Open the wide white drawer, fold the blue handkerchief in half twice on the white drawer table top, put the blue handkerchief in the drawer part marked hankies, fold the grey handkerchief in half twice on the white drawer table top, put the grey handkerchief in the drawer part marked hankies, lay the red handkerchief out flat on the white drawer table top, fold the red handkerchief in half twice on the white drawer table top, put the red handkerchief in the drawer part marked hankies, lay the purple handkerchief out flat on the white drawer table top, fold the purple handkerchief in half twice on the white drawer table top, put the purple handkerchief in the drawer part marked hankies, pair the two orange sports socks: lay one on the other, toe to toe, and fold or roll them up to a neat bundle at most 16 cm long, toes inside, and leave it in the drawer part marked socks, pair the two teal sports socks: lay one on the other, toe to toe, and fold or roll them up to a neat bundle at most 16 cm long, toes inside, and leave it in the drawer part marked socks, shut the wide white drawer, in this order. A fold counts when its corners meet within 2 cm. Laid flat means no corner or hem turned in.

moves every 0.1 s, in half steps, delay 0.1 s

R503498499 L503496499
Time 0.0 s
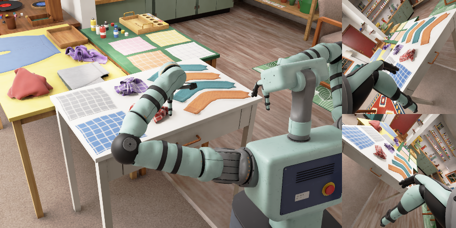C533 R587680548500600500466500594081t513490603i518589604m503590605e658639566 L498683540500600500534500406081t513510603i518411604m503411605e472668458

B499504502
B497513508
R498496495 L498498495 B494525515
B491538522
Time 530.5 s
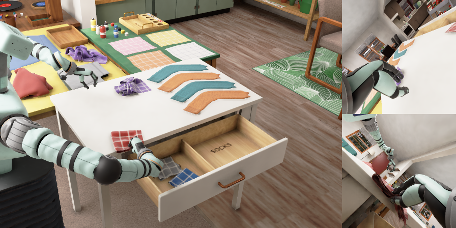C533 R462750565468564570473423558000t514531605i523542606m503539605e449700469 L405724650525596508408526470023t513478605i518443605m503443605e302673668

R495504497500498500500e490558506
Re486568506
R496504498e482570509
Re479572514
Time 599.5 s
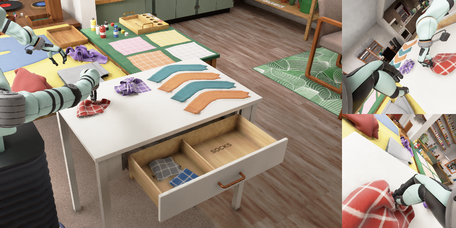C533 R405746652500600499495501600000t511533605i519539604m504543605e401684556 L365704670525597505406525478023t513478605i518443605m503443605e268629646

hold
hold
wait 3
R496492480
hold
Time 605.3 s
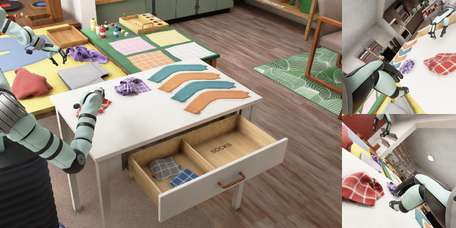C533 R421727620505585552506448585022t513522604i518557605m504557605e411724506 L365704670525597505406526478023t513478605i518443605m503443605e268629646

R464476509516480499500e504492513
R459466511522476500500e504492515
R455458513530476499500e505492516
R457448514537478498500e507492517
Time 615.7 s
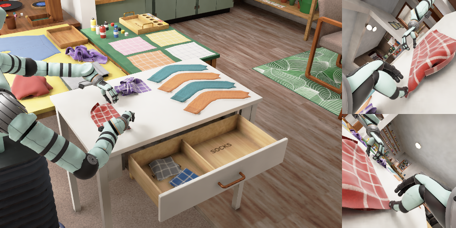C533 R456747603518584552527445579023t513522604i518557605m504557605e427713488 L429747652536591478423542549023t513479604i518443605m503443605e327702651

R498506495 L499480506
R501506494t496492501 L498474508t499502500
R502508492 L494470508t499495499
R504508491t497493501 L491472509t499493499
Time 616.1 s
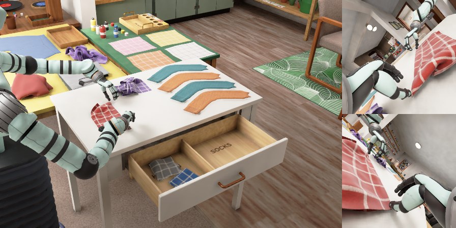C533 R456747602518584552527445579023t512521604i518557605m504557605e427713488 L429743654536591478423542548030t514485606i518443605m503443605e327700652

R507508490 L489474513
R510506489 L489474513
R513506488 L487474513
R514506489 L485476513t500499500
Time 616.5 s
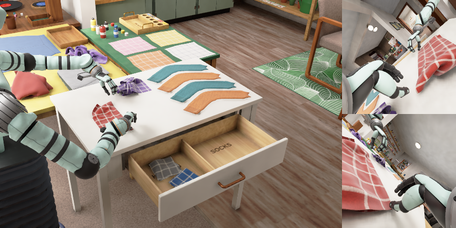C533 R459747601518584552527445579023t512522605i518557605m504557605e428712487 L427737657536591478423542548023t513479605i518443605m503443605e325697654

R514506489t498493501 L486478511500498500500
R514506489t499493501 L485478508500496500500
R517508488 L482478504500490500500
R517508488 L480478504500484500500e494486508
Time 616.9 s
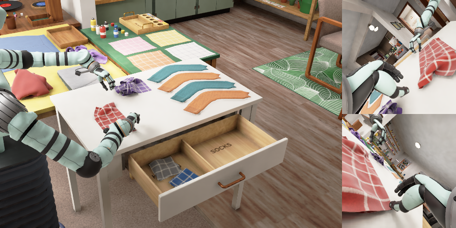C533 R463747599518584552527445579023t512522605i518557605m504557605e430709486 L424732660536591479422542547023t513478605i518443605m503443605e322694656

R517508488 L478478500500482500500
R516506490 L477480497500484500500
R513506491 L479486496498488499500
R510506494 L485490495498490499500
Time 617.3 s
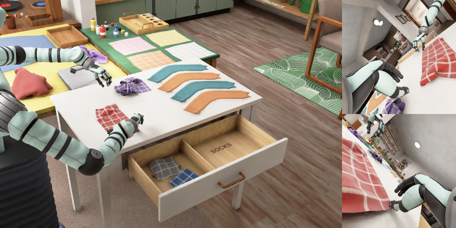C533 R467747598518584552527445579022t513522605i518557605m504557605e432706485 L420728661539591483417542537023t513478605i518443605m503443605e313690660

Rt498493500 L491494496
hold
R496508496t498493500
hold
R496506496
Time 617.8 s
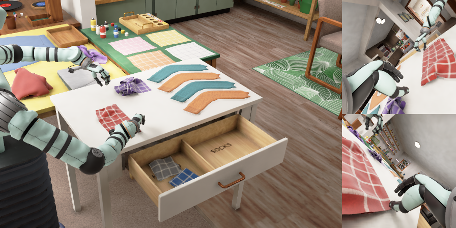C533 R468747597518584552527445579023t513522604i518557605m504557605e433705486 L419727661539591484416542534023t513478605i518443605m503443605e309689660

Rt498493501
hold
Rt498494501
hold
L498500499
hold
Rt498495501
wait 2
L509506487501492498500
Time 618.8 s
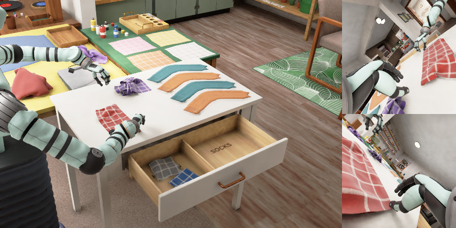C533 R468747597518584552527445579022t512522604i518557605m504557605e433705485 L419727661539591484416542534023t513478605i518443605m503443605e309689660

Rt499495501 L522514478500484496500
L533520470499476493500
L539524461500472491500
L535522461501474489500e546502494
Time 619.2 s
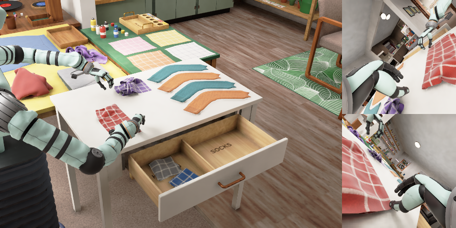C533 R468747597518584552527445579022t513522604i518557605m504557605e433705485 L425730656544589489414546522023t513478605i518443605m503443605e311689660

L526520462500478491500e540522487
L523520462500478491500e534562468
L523522467500474491500e526610439
L521526477499468488500e527622419
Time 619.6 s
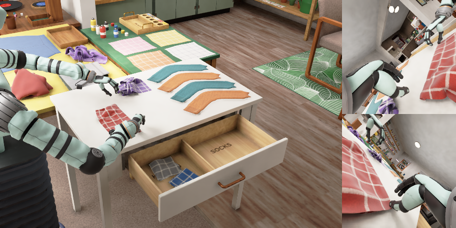C533 R468747597518584552527445579022t513522605i518557605m504557605e433705485 L432735651552586497415552507023t513478605i518443605m503443605e314695657

L512530486499468488500e526606412
L504530491500474491500
L498530495502484496500
L496532496
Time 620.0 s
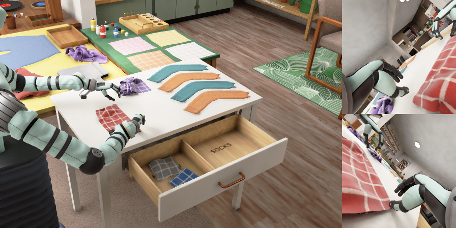C533 R468747597518584552527445579022t513522605i518557605m504557605e433705486 L435741649557582507419557489023t513478605i518443605m503443605e315718640

L497530496
Rt499494501 L499526497
L497520496500500500500
L497512496
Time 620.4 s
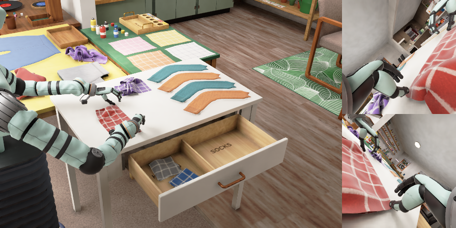C533 R468747597518584552527445579022t513522605i518557605m504557605e433705486 L435746649557582509419557489023t513478605i518443605m503443605e315721636

hold
hold
Rt499493500
Lt499503500
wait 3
R502506501t499494501 L505504498t499504501
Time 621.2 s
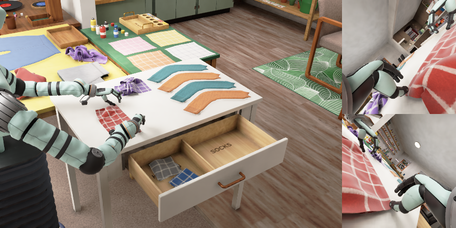C533 R468747597518584552527445579022t513522604i518557605m504557605e433705486 L435747649557582508419558489021t513477604i518443605m503443605e315722636

R510506503 L513504500
R517506506 L521504504
R522506509t498495501 L527504504t500504501
R521508511499500502500 L530504506t500505501
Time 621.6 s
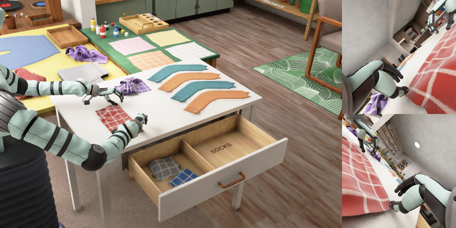C533 R472747598518584552527445579023t513521604i518557605m504557605e434703488 L438747650557582508419558489021t512477604i518443605m503443605e318721636

R522508509 L529504505
R524506510t498495501 L529504505
R524506510 L529504505
R522506509 L527504504t500506501
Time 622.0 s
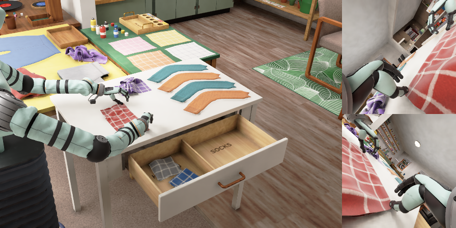C533 R478747601517584552527446579022t513522604i518557605m504557605e437698493 L445747652557582508419558489021t513477604i518443605m503443605e325718637

R523508507 L528504503
R523508507t499495502 L528506503499502502500
R521506506 L528506503
R521506506 L526506502
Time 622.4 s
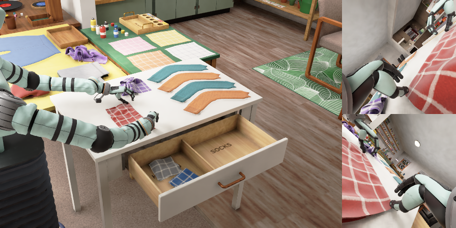C533 R484747603517584552527446579021t513524604i518557605m504557605e439693500 L451747654557582508419557489022t513477604i518443605m503443605e332713638

R522508504t498493501 L525506499
R521508504 L525506499t499506501
R519506503t498491501 L522506500498502499500
R512506499 L515506496
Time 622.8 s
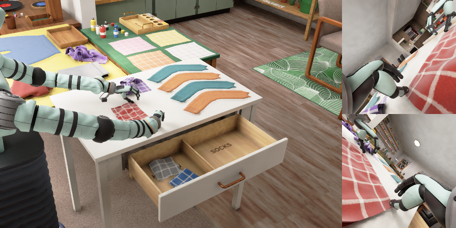C533 R491747606517584552527446579019t513525605i518557605m504557605e439689509 L458747656557582507419557489021t513477604i518443605m503443605e340708639

R504502497500500500500t497490501 L506506496499500502500
R495500493 L500506491t499507501
R487500491t497490500
Rt497490500
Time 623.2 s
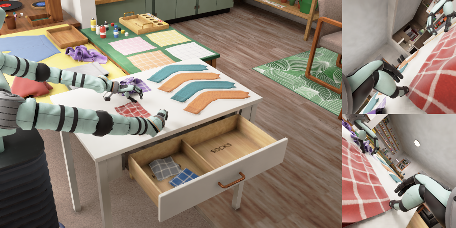C533 R494747607516584552527445579021t513523605i518557605m504557605e437688516 L461747658557582507419557490022t513477604i518443605m503443605e346702640

hold
hold
hold
R475492492499498502500 L489490481t498508500
R487474487498502499500t499493501 L489474481
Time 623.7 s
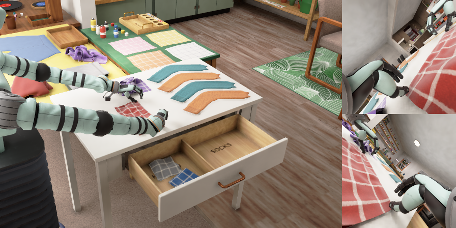C533 R494747608516584552527446580024t512520604i518557605m504557605e437687516 L461746658557582507419557490023t513478605i518443605m503443605e346702640

R492462485 L492462480t498503500
R485462486t502504500 L490462479500500500500t500496500
R482478487t502507500 L487476480t501494500
hold
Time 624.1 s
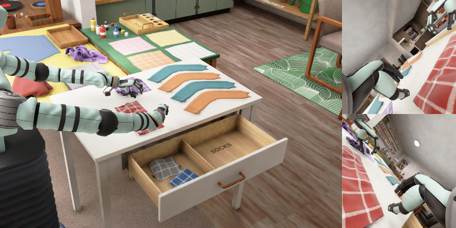C533 R495739607518584551527446580027t512518605i518557605m504557605e441682510 L461739658557582508419557489025t512481605i518443605m503443605e343703642

hold
hold
R481506493499506502500 L492498471499510502500
R472504493498510504500 L485496463499520502500
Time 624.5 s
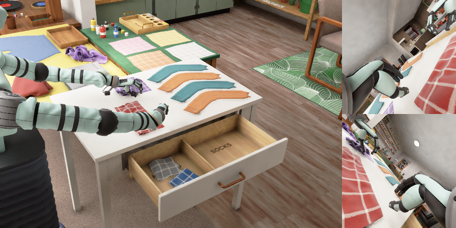C533 R494739608518584551528446579023t513521605i518557605m504557605e441682509 L461739657557582507418557492023t513479605i518443605m503443605e343701643

R465504494497514505500 L476498463498526504500
R460502496496518504500 L469498469499528506500
R459502497496518504500 L467488481499528506500
R461502498496518503500 L470484479501530507500
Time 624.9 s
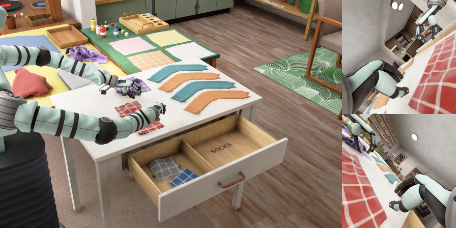C533 R490738607522586547537449577023t513521605i518557605m504557605e441687504 L459738653555583497417555507023t513479605i518443605m503443605e345686650

R464500500496518503500 L470490474502532510500
R466498501496518503500 L471492472500532509500
R469498500496518503500 L473492473501532507500
R470498501496518503500 L475494474501532507500
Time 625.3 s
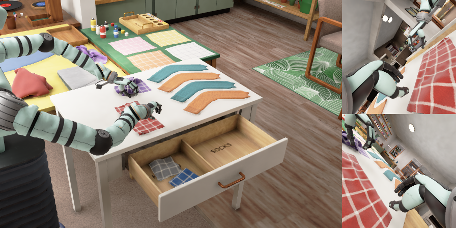C533 R485737608526587541549451572023t513521605i518557605m504557605e437697501 L455736649549586486419551527023t513479605i518443605m503443605e352669650

R471496499496518503500e477528533 L475492474501532507500
R471496499496518503500e476526535 L476492472501534507500
R471496499497518501500e480518539 L476492472503534508500
R473496500496518500500 L474492471503532508500e535540461
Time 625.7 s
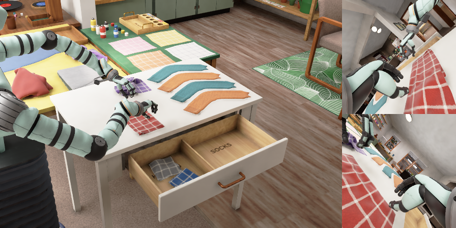C533 R480736608530589535560454566023t513521605i518557605m504557605e432705503 L452734644540588476426547548023t513479605i518443605m503443605e357664647

R479496498496516500500 L474496471499524506500e528548467
R482498500497510501500 L477500475497516505500e525548468
R489498499 L480500477498510504500
R495500497500502500500
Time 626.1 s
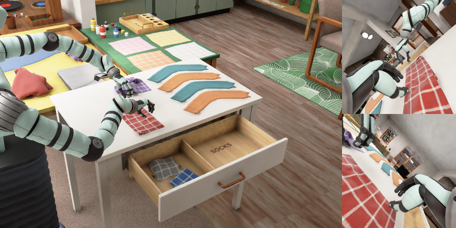C533 R476736608532590530566456561023t513521605i518557605m504557605e429708505 L449732641533590471433544559023t513479605i518443605m503443605e360665645

hold
hold
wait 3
L485504486
L484506483
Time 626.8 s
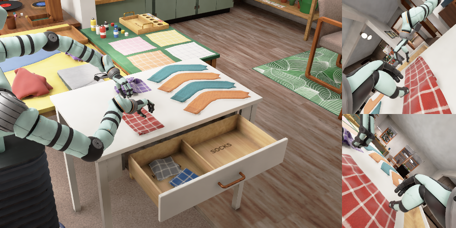C533 R476736608532590530566456560023t513521605i518557605m504557605e428708506 L449733641533590471433544560023t513479605i518443605m503443605e360665645

hold
hold
R499500493500498500500 L498504477500494500500
R501502489 L512506463500484500500
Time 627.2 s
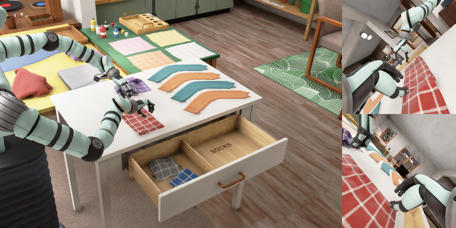C533 R476736608532590530566456561023t513521605i518557605m504557605e429708505 L449733640533590471433544559023t513479605i518443605m503443605e359665645

R503504486502496501500 L522508455498474499500
R504506484503494499500 L531510455499468497500
R504508482501494498500 L530514457499466497500
R505510485501494498500 L527518460499464497500
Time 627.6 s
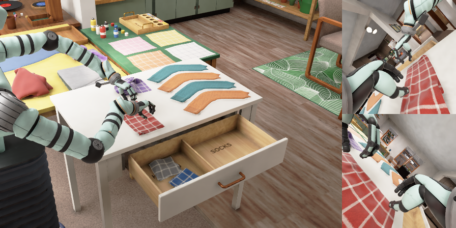C533 R478736606532589532564455562023t513521605i518557605m504557605e429708503 L455735633538589476424545547023t513479605i518443605m503443605e359665645

R504512488501494498500 L522520464499464497500
R501512489501494498500 L515522465498464499500
R499514493 L507522468498466499500
R496516494502496501500 L501524476499468497500
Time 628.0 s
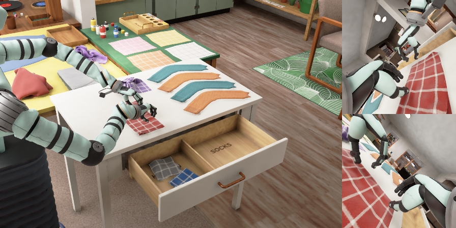C533 R479739603532589533561454564023t513521605i518557605m504557605e430708499 L463738625543589486415546526023t513479605i518443605m503443605e357674645

R496518496500496500500 L496526487499478497500
R496520496 L490528493500490500500
R495524497 L491530491500496500500
R496528498 L489532490
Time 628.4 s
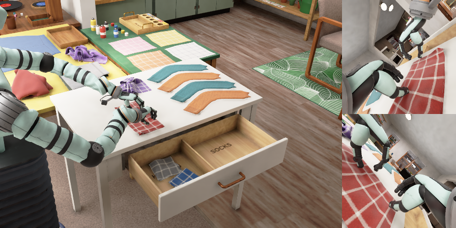C533 R480742603531589534559454566023t513521605i518557605m504557605e430709499 L464743624546589493412546512023t513479605i518443605m503443605e352691643

R496524498 L489526490
R495516497 L489518490
R494508499 L489512490
hold
